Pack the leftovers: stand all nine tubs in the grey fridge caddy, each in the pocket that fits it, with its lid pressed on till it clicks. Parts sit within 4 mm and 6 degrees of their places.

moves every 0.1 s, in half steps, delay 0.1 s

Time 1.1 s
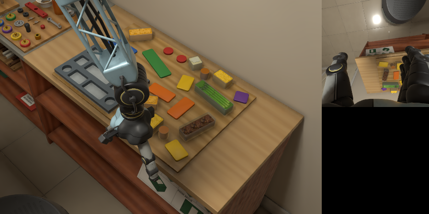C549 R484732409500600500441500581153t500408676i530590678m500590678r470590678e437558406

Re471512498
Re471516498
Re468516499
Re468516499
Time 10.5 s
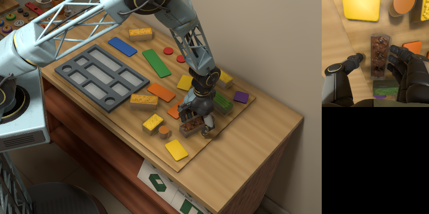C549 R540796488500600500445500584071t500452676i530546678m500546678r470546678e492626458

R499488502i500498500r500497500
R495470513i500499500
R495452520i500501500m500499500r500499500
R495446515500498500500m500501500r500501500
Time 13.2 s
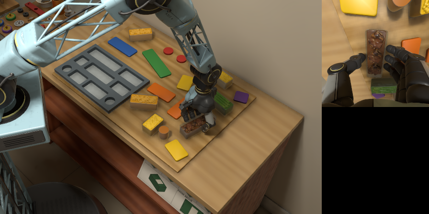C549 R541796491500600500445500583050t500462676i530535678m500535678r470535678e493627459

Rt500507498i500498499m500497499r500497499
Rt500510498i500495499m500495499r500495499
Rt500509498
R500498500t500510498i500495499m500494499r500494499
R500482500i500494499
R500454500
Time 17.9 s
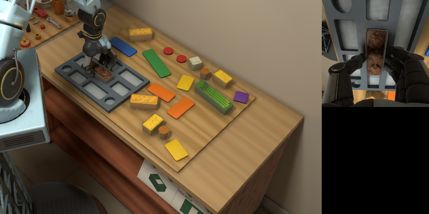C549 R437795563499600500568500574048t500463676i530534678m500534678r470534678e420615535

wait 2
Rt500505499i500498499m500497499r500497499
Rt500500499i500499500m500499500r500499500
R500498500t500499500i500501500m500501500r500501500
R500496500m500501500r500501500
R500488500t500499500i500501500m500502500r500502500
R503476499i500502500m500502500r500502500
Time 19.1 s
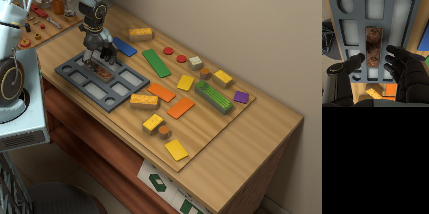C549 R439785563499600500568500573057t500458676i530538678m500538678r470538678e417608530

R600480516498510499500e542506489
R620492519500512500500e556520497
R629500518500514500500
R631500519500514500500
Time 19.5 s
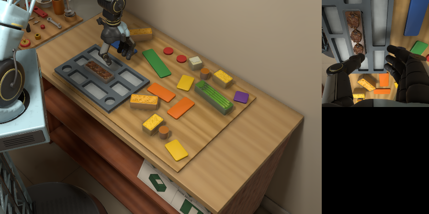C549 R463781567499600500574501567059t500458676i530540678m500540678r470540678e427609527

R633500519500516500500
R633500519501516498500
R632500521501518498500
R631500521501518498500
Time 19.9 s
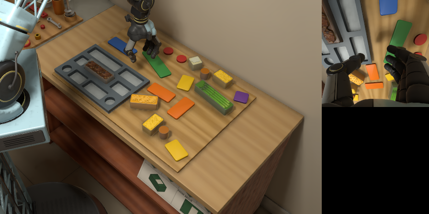C549 R487781570499600499581501559059t500458676i530540678m500540678r470540678e436615528

R632498521501518498500
R631500519503516499500e556556505
R631500521503514499500
R631500519501514498500
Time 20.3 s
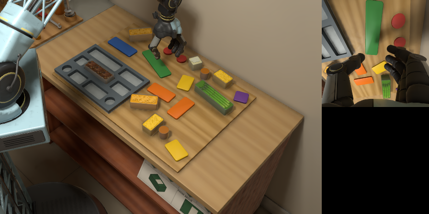C549 R517781575499600499588501548059t500458676i530540678m500540678r470540678e451629529

R629502520501512498500
R623508518501512498500
R595522514
R562532509503504499500
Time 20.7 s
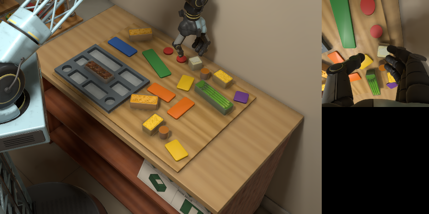C549 R539782579499600499591501541059t500458676i530540678m500540678r470540678e460641529

R530526506503502499500
hold
R500500500
hold
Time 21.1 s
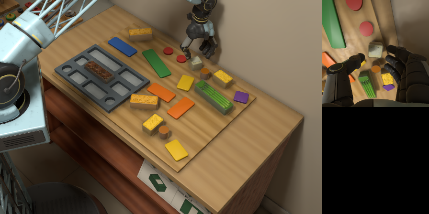C549 R544786580499600499592501540059t500458676i530540678m500540678r470540678e466650529

hold
hold
hold
R497516501500502500500t500496500i500504500m500504500r500504500
R497534501500506500500t500495500i500505500m500505500r500505500
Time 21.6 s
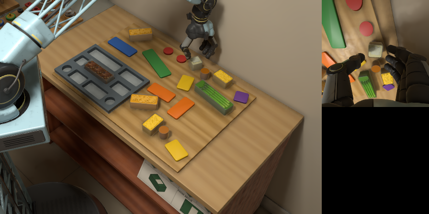C549 R544786580500600500592500540059t500458676i530540678m500540678r470540678e466650529

R497544501
R502540501
R501532498
R501524498i500501500
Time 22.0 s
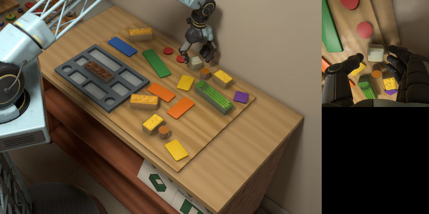C549 R544794580500600500593501538068t500454676i530544678m500544678r470544678e467656530

R498514499
hold
hold
hold
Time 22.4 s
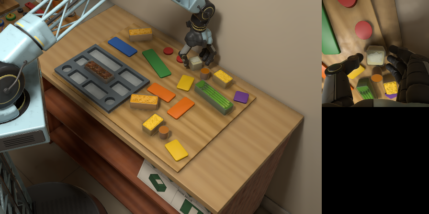C549 R544797580500600500593500538068t500453676i530545678m500544678r470544678e467657530

hold
Rt500502500i500498500m500498500r500498500
Rt500505500i500495500m500495500r500495500
Rt500509500i500492500m500491500r500492500
Rt500511500i500489500m500489500r500489500
Rt500508500i500493500m500494500r500494500
Rt500503500i500499500m500499500r500499500
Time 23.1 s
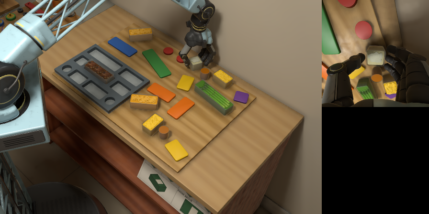C549 R544797580500600500593500538053t500460676i530537678m500537678r470537678e467657530

Rt500504499i500500499m500498500r500500499
Rt500507498i500498499m500496499r500498499
Rm500495499
R500498500t500509499i500495500m500492499r500495500
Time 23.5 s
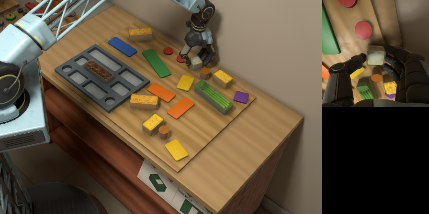C549 R544797580500600500593500538048t500465675i530534677m500536678r470533677e467657530

R500492500t500508499
R500466500
R500438500t500509498i500494499m500490498r500497500
R492412499
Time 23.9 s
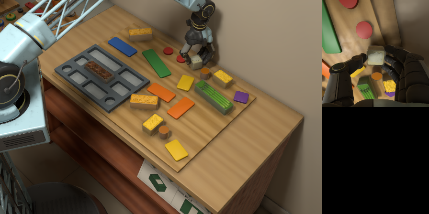C549 R544793580500600500593500538048t500465676i530533678m500536679r470531677e467655530

R477406500500498500500e465426496
R444424502500496500500
R411452505500492500500
R384480504497490501500
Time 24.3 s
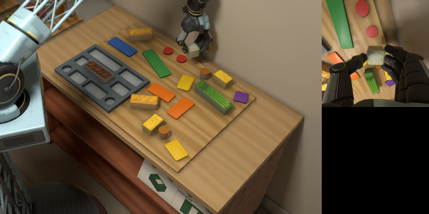C549 R534776580500600500592500540047t500465676i530533678m500535679r470530678e457637529

R372492503497490501500
R365500505497488501500
R365500505500488500500
R365500503500486500500
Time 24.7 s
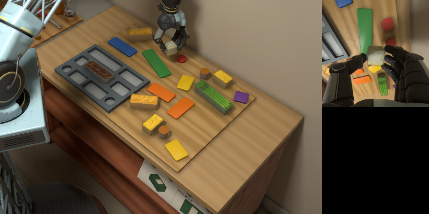C549 R508775581500600500588500548047t500465676i530533678m500535679r470530678e444624530

R365498503499486502500
R365498505499486502500e428460506
R365498505499486502500
R365500505499484502500
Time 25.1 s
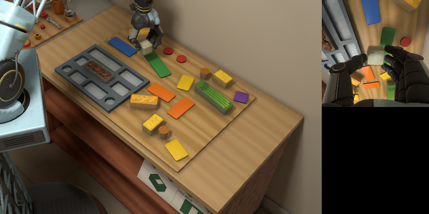C549 R480775582500600500583500556047t500465676i530533678m500535679r470530678e429615531

R365498503499484502500
R365500503497486501500
R365498505498486499500
R365500505500486500500
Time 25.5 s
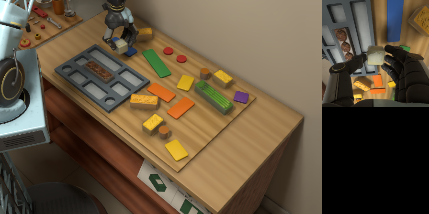C549 R453775583501600500577500564047t500465676i530533678m500535679r470530678e415609532

R365500503499486502500
R366500501499488502500
R369504505499490502500
R389522503499492502500e435506515
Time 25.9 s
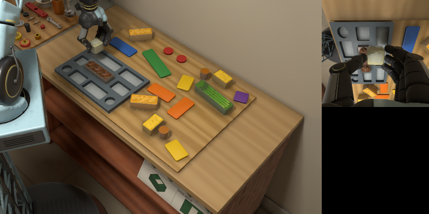C549 R426776584500600500571500571047t500465676i530533678m500535679r470530678e400606532

R416544502499494502500e454524528
R451562500e481538536
R478562501e503542535
R496540499e509528522
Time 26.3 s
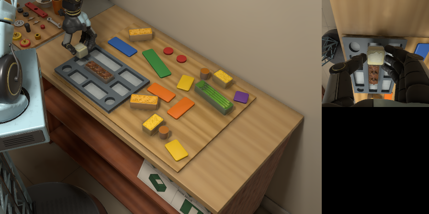C549 R414786584500600499569501573047t500465676i530533678m500535679r470530678e394613539

R500516500e508510507
Re504500499
hold
hold
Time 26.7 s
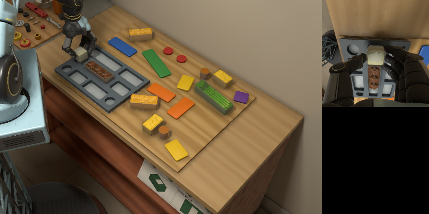C549 R414788584500600499569501573047t500465676i530533678m500535679r470530678e395614540

R500506494501500498500
R500514489
R499524491
R501526498
R502526501
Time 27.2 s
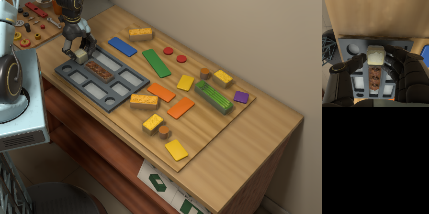C549 R414792583500600500569500573047t500465676i530533678m500535679r470530678e395617542

R500520500
R500512500
R500504500
hold
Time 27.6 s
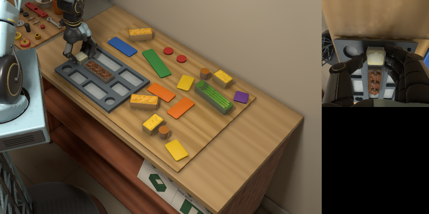C549 R414795583500600500569500573047t500465676i530532678m500535678r470530678e396619543

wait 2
Rt500505499i500498499m500495499r500499499
R500500500t500499500i500499500m500499500r500499500
R500498500i500501500m500501500r500501500
R500496500
R500488500t500499500i500502500m500501500r500502500
R502476501m500501500r500502500
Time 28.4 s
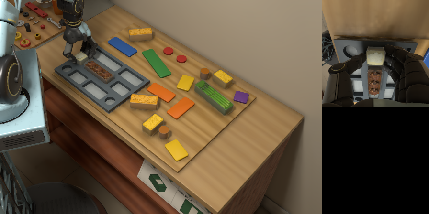C549 R414795583500600500569500573051t500463676i530533678m500537678r470531678e396618543

R507452505500496500500t500495500i500506500m500505500r500506500
R516436510500494500500t500494500r500508500
R534438525500488500500t500496500m500503500
R551456537500484500500
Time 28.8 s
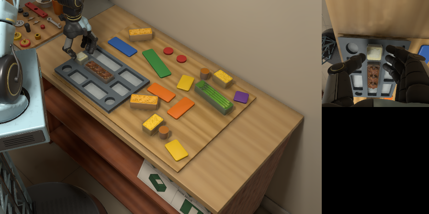C549 R415787584500600500567500574057t500460676i530538678m500540678r470536678e395613539

R576478554500474500500
R593492567500466500500
R608500574500458500500
R612500580500454500500
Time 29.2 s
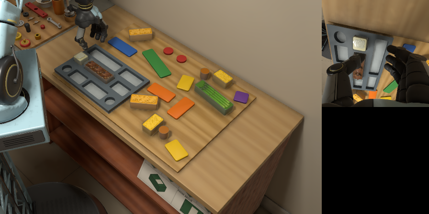C549 R429781594500600500554500584059t500458676i530539678m500541678r470540678e404613538

R612500580500452500500m500499500
R614500580500450500500
R614500580502450501500
R614500580502452501500
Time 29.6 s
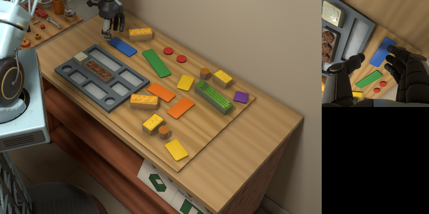C549 R451781610500600499523501597059t500458676i530539678m500540678r470540678e421624541

R610502579503460499500e564578516
R601506574503466499500
R577520557503476499500
R553532536501484498500
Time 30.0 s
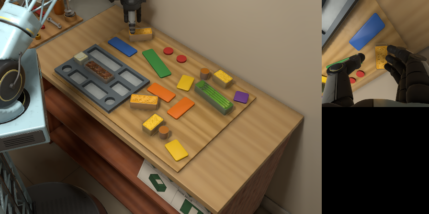C549 R473781626500600499493501600059t500458676i530539678m500540678r470540678e436640544

R524528517
hold
hold
hold
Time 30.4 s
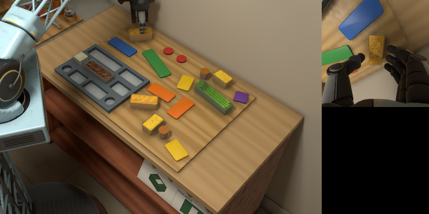C549 R481786631500600499486501599059t500458676i530539678m500540678r470540678e440650547

R500500500502500501500
R500500500
hold
hold
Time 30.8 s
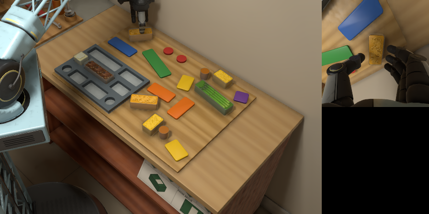C549 R481786631500600500486500599059t500458676i530539678m500540678r470540678e440650546

hold
hold
R497516501t500498500i500502500m500502499r500502500
R493532502500498500500t500495500i500506500m500505499r500505500
R493544502t500495500m500505500
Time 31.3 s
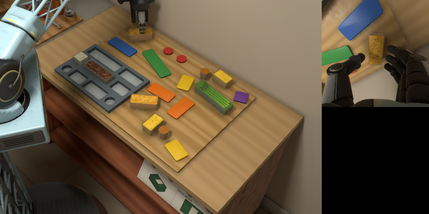C549 R480787631500600500486500599059t500458676i530540678m500540678r470540678e440650546

R497538501
R501532498
R501524498
R500514500
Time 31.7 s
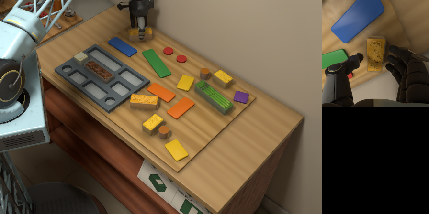C549 R480795632500600500485500599068t500454676i530545678m500545678r470544678e441657548

hold
hold
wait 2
Rt500503500i500497500m500496500r500497500
Rt500507500i500493500m500493500r500493500
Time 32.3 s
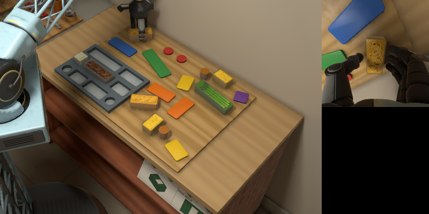C549 R480797632500600500485500599068t500454676i530545678m500544678r470544678e441657548

Rt500510500i500490500m500490500r500490500
Rt500512500i500489500m500489500r500489500
Rt500501500i500500501m500499500r500500501
Rt500504499i500499500m500498499r500499500
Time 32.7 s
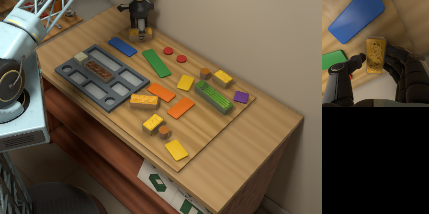C549 R480797632500600500485500599051t500462676i530536678m500536678r470536678e441657548

Rt500507498i500498499m500497499r500497499
Rt500510498i500495499m500495499r500495499
Rm500495499
R501496498t500509498i500495499m500494499r500495499
R501480498m500493499
R500454500t500509498
R499428497500502500500m500494499r500495499
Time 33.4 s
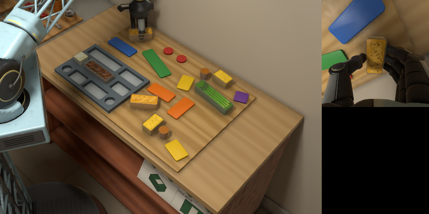C549 R480796632500600500485500599048t500464675i530535678m500535678r470535678e441656548

R497412490500504500500
R498418476500508500500
R496436456500512500500
R492460432497520501500
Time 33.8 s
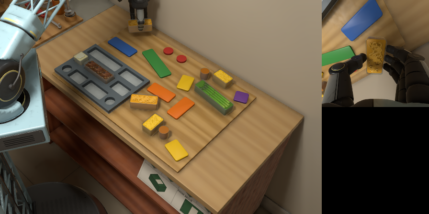C549 R479779629500600500489500599048t500464675i530535678m500535678r470535678e439640543

R488478407497530501500
R487492387500538500500
R487498375500544500500e480424461
R486498370499548502500e477430462
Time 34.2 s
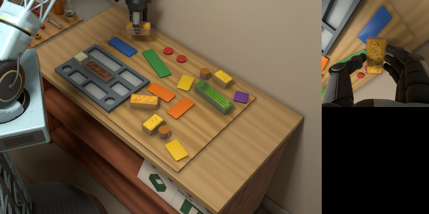C549 R477775609501600500511499599048t500464675i530535678m500535678r470535678e436624535

R485498369497550501500e480436461
R485498369497550501500e484442461
R486498370497548501500
R486500376497544501500
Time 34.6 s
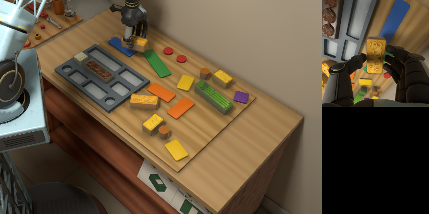C549 R474775583500600500544500590048t500464676i530535678m500535678r470535678e433612527

R489504388498536499500
R490516407498528499500
R493534430499522502500
R494552456499514502500
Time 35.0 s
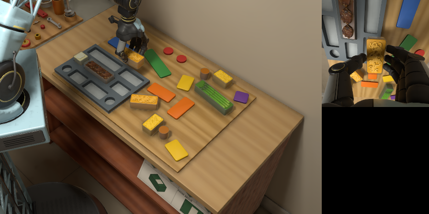C549 R472777564501600500563499578048t500464675i530535678m500535678r470535678e433607522

R498560476497508501500
R497548490
R498524499
hold
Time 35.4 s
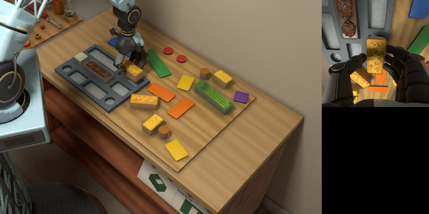C549 R471788557500600499568501573048t500464676i530535678m500535678r470535678e438613525

hold
R500498500
hold
hold
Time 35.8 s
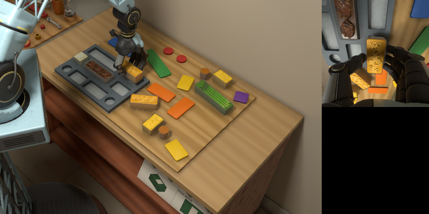C549 R471788557500600499568501573048t500464676i530535678m500535678r470535678e438613525

hold
R503506499
R503514499
R503522499
R501524498
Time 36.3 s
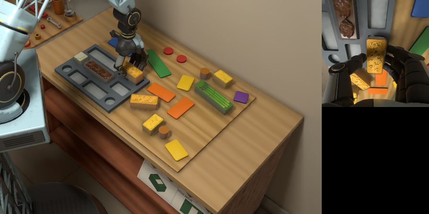C549 R471790557500600499568501573048t500464676i530535678m500535678r470535678e438614525

R501524498
R501520498
R500512500
R500504500
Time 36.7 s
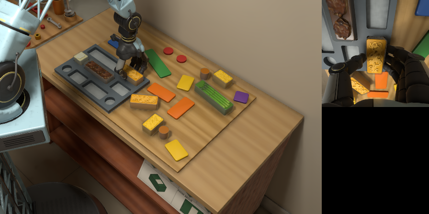C549 R472795557500600499568501573048t500464675i530535678m500535678r470535678e441619528

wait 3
Rt500505499i500498500m500497500r500498500
R501498498t500499500i500499500m500499500r500499500
R501496498i500501500m500501500r500501500
R500494500
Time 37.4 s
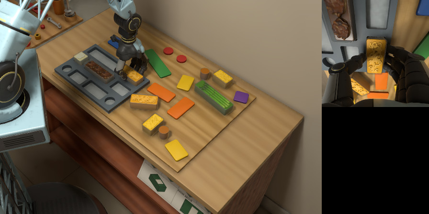C549 R472795557500600499568501573050t500462676i530535678m500535678r470535678e441618527

R500488500t500499500i500502500m500501500r500502500
R500478500m500502500
R508456496t500497500i500503500m500504500r500503500
R517438493t500497500r500503500
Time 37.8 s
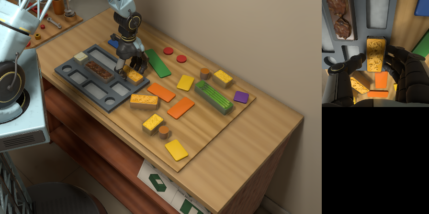C549 R472792557500600499568501573052t500461676i530537678m500536678r470537678e439615525

R536438489t500497500
R552456484500502500500i500502500
R579476479500504500500r500501500
R599490471500504500500
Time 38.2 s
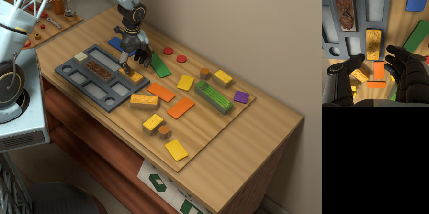C549 R478782555500600499569500573058t500459676i530539678m500539678r470539678e439610520

R614498466500504500500
R621500464500506500500e562524475
R623500465500508500500e559528476
R623500463500508500500e560530474
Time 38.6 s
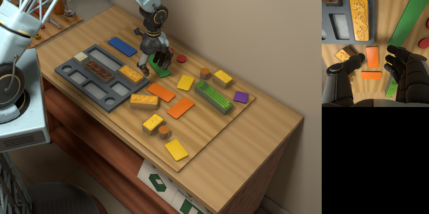C549 R500781549500600499571501570058t500458676i530540678m500539678r470539678e451613515

R623500463501506498500
R623500463501506498500
R623498465501506498500
R623500465500506500500
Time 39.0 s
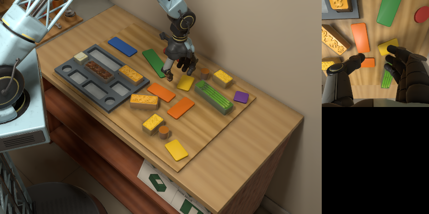C549 R524781542500600499574501567058t500458676i530540678m500539678r470539678e463619509

R618502465501506498500
R609508468
R581520475501504498500
R552532484
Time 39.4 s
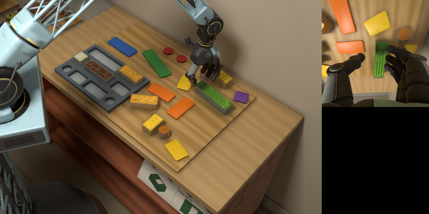C549 R548781535500600499577501564058t500458676i530540678m500539678r470539678e475628504

R524526493
hold
hold
hold
